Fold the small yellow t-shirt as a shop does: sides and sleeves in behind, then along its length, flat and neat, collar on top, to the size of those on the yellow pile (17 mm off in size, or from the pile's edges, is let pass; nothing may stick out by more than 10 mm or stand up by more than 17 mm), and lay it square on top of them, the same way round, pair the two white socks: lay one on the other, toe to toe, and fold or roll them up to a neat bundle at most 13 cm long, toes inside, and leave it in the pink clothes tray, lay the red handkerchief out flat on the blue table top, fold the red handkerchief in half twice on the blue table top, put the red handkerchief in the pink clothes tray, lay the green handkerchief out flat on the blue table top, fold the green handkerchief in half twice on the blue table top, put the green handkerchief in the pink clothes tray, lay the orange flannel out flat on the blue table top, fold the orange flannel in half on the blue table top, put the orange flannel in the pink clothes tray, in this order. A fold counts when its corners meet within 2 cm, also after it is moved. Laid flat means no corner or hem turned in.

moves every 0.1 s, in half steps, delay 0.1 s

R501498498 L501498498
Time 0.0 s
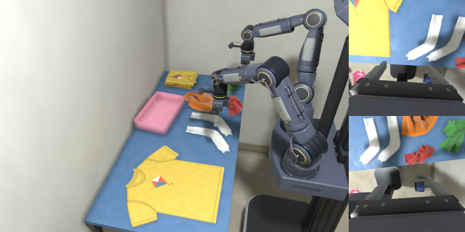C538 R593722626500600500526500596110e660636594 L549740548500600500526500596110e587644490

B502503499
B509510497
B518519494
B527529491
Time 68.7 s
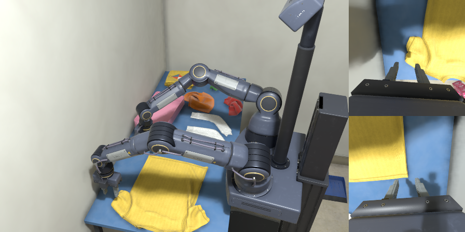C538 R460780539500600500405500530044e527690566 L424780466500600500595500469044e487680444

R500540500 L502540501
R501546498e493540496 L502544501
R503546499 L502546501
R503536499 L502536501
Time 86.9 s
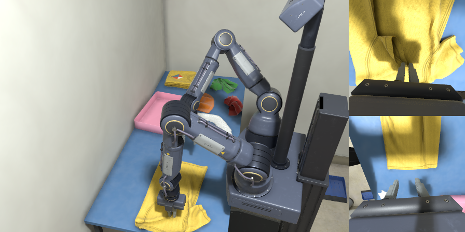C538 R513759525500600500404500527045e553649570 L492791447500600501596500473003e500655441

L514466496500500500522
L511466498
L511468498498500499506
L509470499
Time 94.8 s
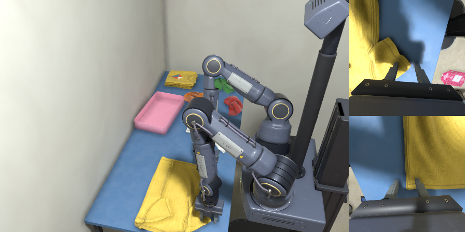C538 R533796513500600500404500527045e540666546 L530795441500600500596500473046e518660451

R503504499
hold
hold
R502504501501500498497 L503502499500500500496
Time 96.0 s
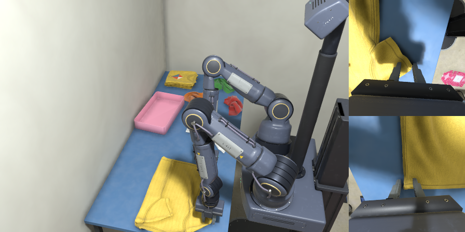C538 R533796514500600500404500527032e540666546 L530795440499600501596501473031e518660450

hold
R502504501500500500497 L504504495499500497496
L504504495
R501504503501500498497 L504504495500500500497
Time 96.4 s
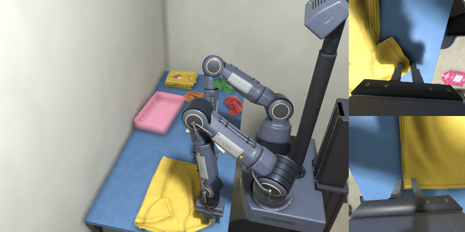C538 R533796514499600500404499526024e540666546 L530795439500600500596500473024e518660450

L504504495
R501504503501500498496 L506502496501500498496
L504504495
R501504503500500500497 L504504495498500499497
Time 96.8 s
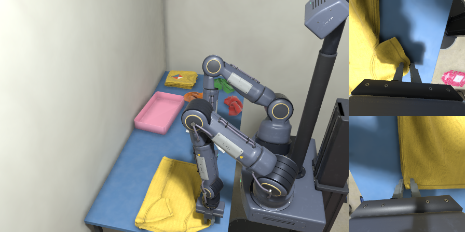C538 R532796514500600500404500526017e540666546 L531795439500600501596500473017e517661449

L504504495
R501504503500500500493 L504502495498500499493
R499504504501502498493 L505504491501500498493
R501504503501502498495 L506504489501500498495
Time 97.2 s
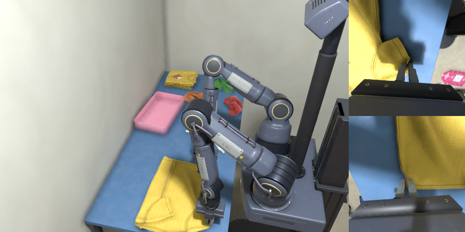C538 R532796514499600500403499526005e540666547 L531795438499600500596500473006e517661449

R501504503
hold
hold
hold
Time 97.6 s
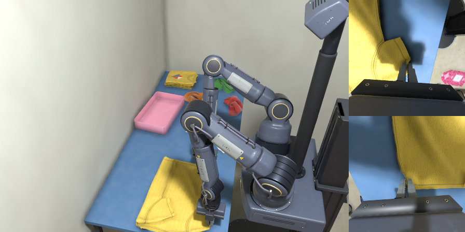C538 R532796515500600500404500527003e541666547 L531795437500600500596500473002e517661448

hold
hold
R502500501 L503496499
R502498501 L501488498
R502494501 L498476499
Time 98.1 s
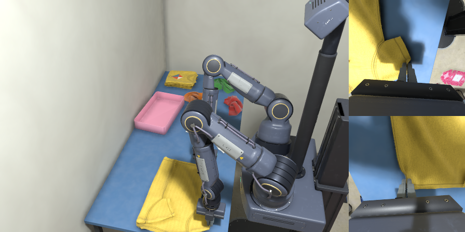C538 R532795515500600500404500527003e541666547 L531794437500600500596500473002e517660448

R500490500 L496466501
R500486500500498500500 L495462503
R497484501 L491462503500498500500
R497486501 L488462504
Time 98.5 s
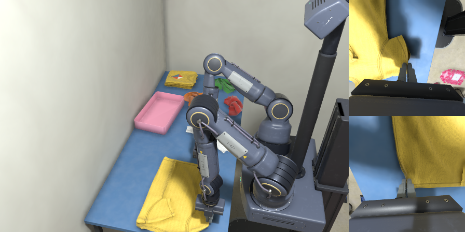C538 R531793515500600500403500526003e542664548 L529786437500600500597500474002e523651443

R496486501 L484462503
R495486503 L479464506
R493488502 L477468507
R492490504499500497500 L474468508498500499500
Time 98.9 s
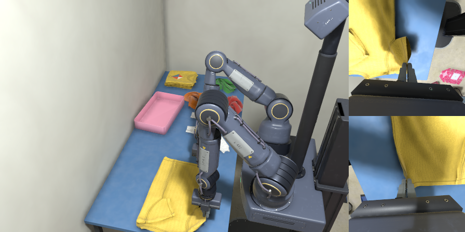C538 R530790515500600500403500526003e544663550 L525779439500600500597500474002e529643435

R493490502499500496500 L475472506497500495500
R491490503498500493500 L472474507498500493500
R491490503497500491500 L470476507499500491500
R491492503497500491500 L470478509498500489500
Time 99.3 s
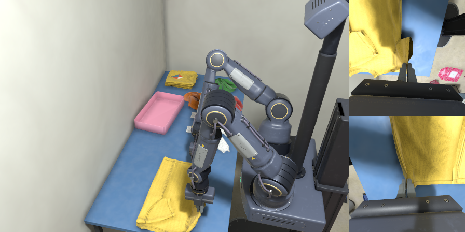C538 R527788516505600499404506526003e545664555 L519774440505600499596495474002e532640428

R491492501497500491500 L470480509498500489500
R491492503498500489500 L467482510498500489500
R491494503498500489500 L467486510497500491500
R491494503498500489500 L467488510497500491500
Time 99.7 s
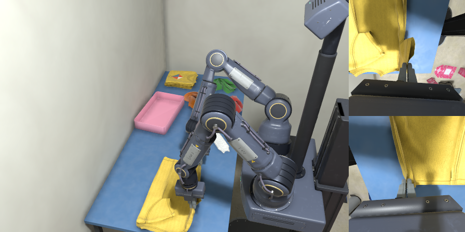C538 R525787517514599496405515526003e546667559 L511770442514599496596486474002e530641425

R491494503497500491500 L466488507498500489500
R491496503497500491500 L465490509498500489500
R489496502498500489500 L465492509497500491500
R489496502498500489500 L465496509497500491500
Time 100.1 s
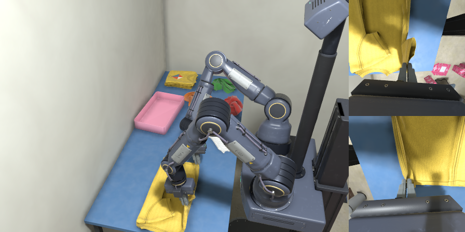C538 R523786517521598494406521526003e545671561 L504768444521598494594479475002e526644425

R490498505498500489500 L463498509498500489500
R491500503498500489500 L465502509498500489500
R491498503498500489500 L465502511498500489500
R491498503497500491500 L465502509497500491500
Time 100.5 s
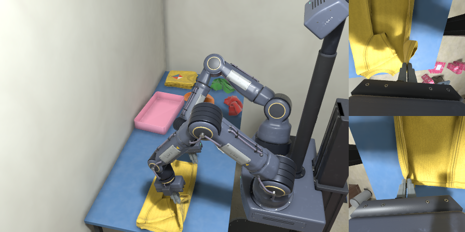C538 R520786518529595492408530525003e543675562 L496768446529595492592470475002e520650427

R491500503497500491500 L468504508497500491500
R491500503496500488500 L468508508497500491500
R491500503496500488500 L467510510498500489500
R491502503498500489500 L467514510498500489500
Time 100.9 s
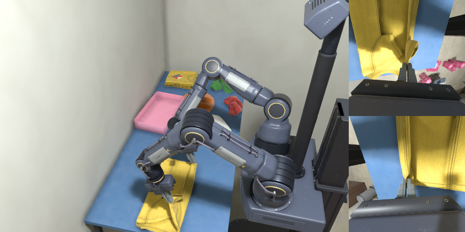C538 R517786519536593489411538524003e542680563 L488770448536593490590462476002e515658430

R491506501498498489500 L468518508498500489500
R491506501498500489500 L470520507498500489500
R492506504498500489500 L472520507498500489500
R492506504498500489500 L475524506498500489500
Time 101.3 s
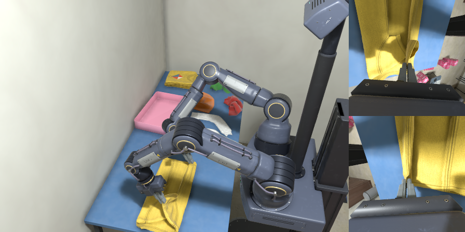C538 R515787519544589488414546524003e539685561 L481774450544589488586454477002e508669433

R493508502498500489500 L477528507496500488500
R493508502498500489500 L479528506496500488500
R495508503496500488500 L482530504497500491500
R497510501497500491500 L486532504498500493500
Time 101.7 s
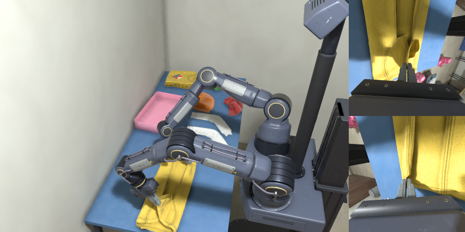C538 R513789520552584485419554522003e537691560 L476781452552584486581446478002e504682437

R497512501 L489536502497500495500
R497510501501500498500 L491536503499500497500
R500508500499500497500 L494532500499500497500
R500508500499500497500 L497526501
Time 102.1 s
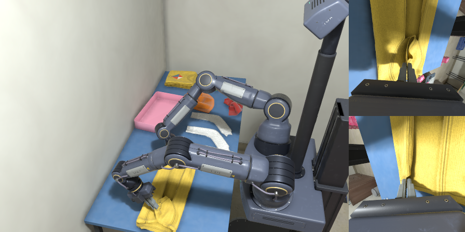C538 R513791520554583485420556522003e536695559 L474788452554583485580444479002e502693439

R502506501 L500518500
hold
L503502499
hold
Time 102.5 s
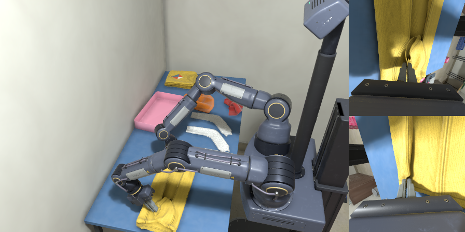C538 R513792520554583485420556522003e536696558 L473791452554583485580444479002e501696439

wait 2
R498498499 L500498500
R496498501 L499498502
R496500501 L497498501501500498500
R496500501 L497498501
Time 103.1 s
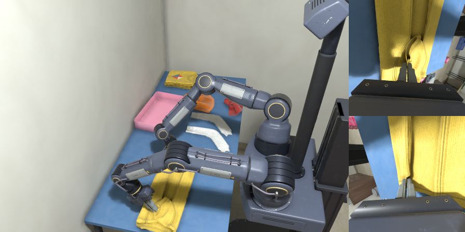C538 R511792520554583485420556522003e535696558 L473791453555582485580443479002e501697439

R495498503 L498498499
R495498503 L498498499
L500498500
hold
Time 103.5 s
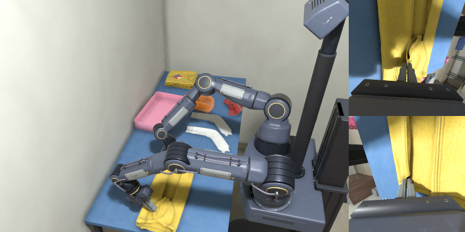C538 R510792521554583485420556522003e535697558 L472791453555582485579443479002e501698439

hold
hold
hold
R504498499
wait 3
R502498501500500500523 L502498501500500500523
R502496501 L502496501
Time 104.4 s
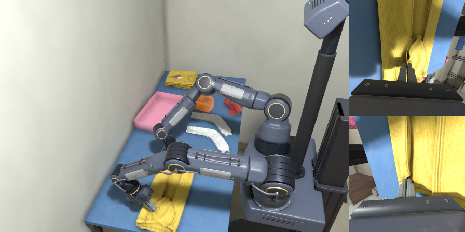C538 R511792521554583485420556522003e535696558 L472791453555582485579443479002e501698439

hold
hold
hold
hold
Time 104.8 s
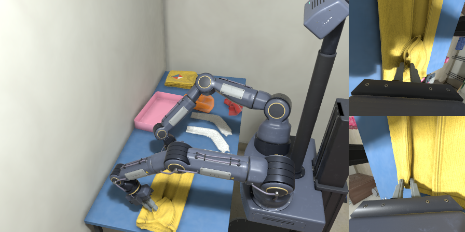C538 R511792521554583485420556522026e535696558 L472790453555582485579443479025e501698439

hold
hold
R493490502 L493492502
R482478504500500500504 L480482504499500502504
R473466506 L468472508
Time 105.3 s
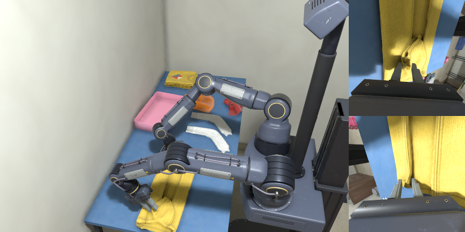C538 R509790521555582485420557522026e535696557 L470789453555582485580443479025e501699440

R473460506502500501506 L467466510499500502506
R482460504504506508500 L478464509501494509500
R491462503508514515500 L490462505501486515500
R499464504511518518500 L498460506501482522500
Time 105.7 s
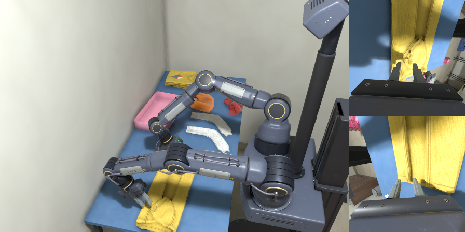C538 R504781522548587485418550529032e536689558 L464781455549586489585450484031e502696440

R501466503511518518504 L501464511501482523505
R501468503510518520500 L500466513501482523500e518424498
R503468505512518521500 L501466515501482523500
R507470504512518521500e529450514 L501464517501482523500
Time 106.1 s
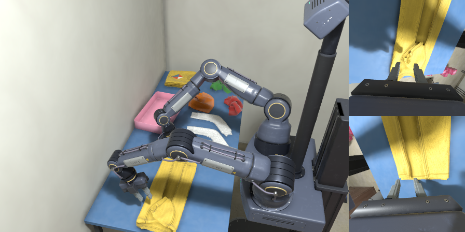C538 R504775523534593487417537542036e542676561 L464775458536593494593464494036e505678438

R509472503511518518504e530452512 L502466520501482522504
R513474504511518518500 L501468523499482521500
R518474504510518520500 L502468526501482523500
R524478504510518520500 L503470528501482523500
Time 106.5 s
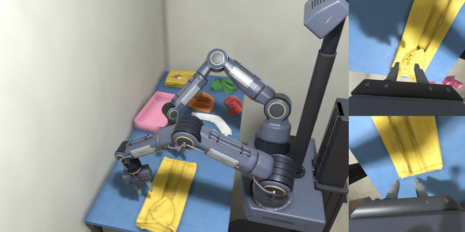C538 R506770524519598491419521555040e549665562 L464768463521598498598479507040e511665439

R528480503510518520504 L505470529501482523504
R533486503511518518500 L505472529499484521500
R535490501509516516500 L504476527500486519500
R532494500508512513500 L503482522501488515500
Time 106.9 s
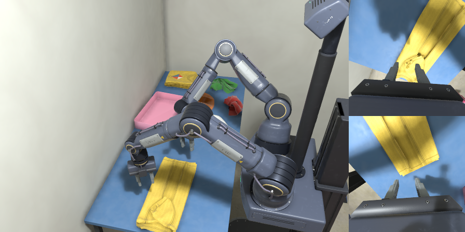C538 R513767525505600497425506566044e556654560 L464762469505600500598495519044e518656442

R523496499505508510500 L503488516501490511500
R513496498503504505500
L501496503
hold
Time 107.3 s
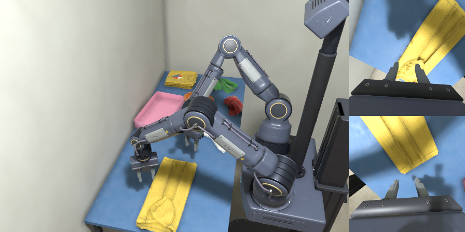C538 R516766525500600499428500569044e558650558 L465761471501600500597499523044e520654443

hold
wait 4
B504498502
B514492507
L500500500 B526486512
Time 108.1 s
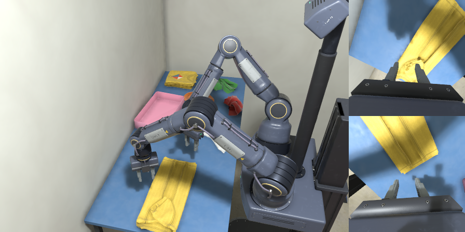C538 R515766525500600499428500569044e556650559 L464761471501600500597499523044e518654444

B532484515
B527486513
B514493507
hold
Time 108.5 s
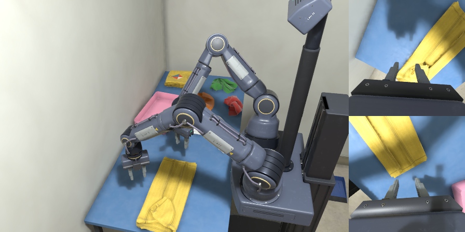C538 R502767531501600499425501566044e544650565 L453762475501600500596499527044e510654449

hold
hold
hold
hold
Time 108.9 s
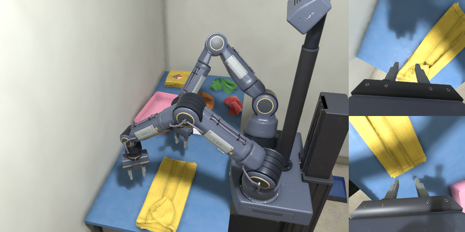C538 R503766530500600499425501566044e544650565 L454761474501600500596499527044e510654449

hold
hold
R507498498500506500500 L505498504500496500500
R512500496499512502500 L507500511500490500500
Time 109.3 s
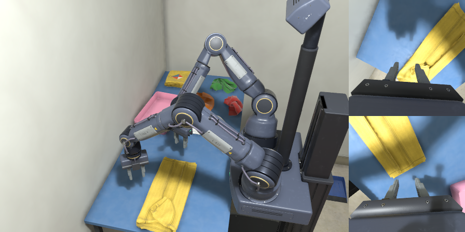C538 R503766530500600499425501566044e544650565 L454761474501600500596499527044e510654449

R519500494499518502500 L513500519498484499500
R524500491499522502500 L517498525498478499500
R527500490499528502500 L519498532498474499500
R527500488499530502500 L520500534498472499500
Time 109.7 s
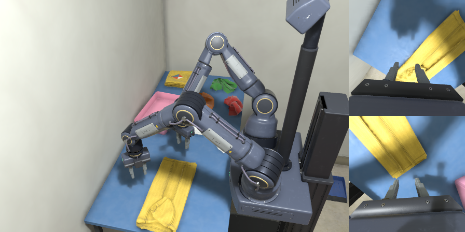C538 R507767529499600499435500576044e545647562 L457761479501600499592499540044e512654453

R527502490499530502500 L521500537499472497500
R524502491499530504500 L521500539499474497500
R522504491499530504500 L521502539496474499500
R522504491499532502500 L524502542496472499500
